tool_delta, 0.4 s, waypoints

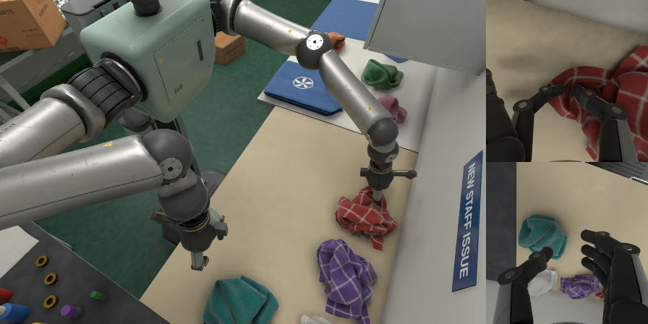R -107 588 191, 1 100 -2, 17 1 99, 40, tips 0 -30 145, 23 28 147, 0 28 147, -23 29 147. L 420 794 431, 27 96 -5, -32 4 -95, 8, tips 0 15 143, 23 -100 131, 0 -11 144, -23 -98 133. Base. Camera 1592, -4 81 59, 100 4 0

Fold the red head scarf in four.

R500500500500500500499t500500500i500500500m500500500r500500500 L499499501500500501506t500502502i500497498m500497502r500496497 B500499500
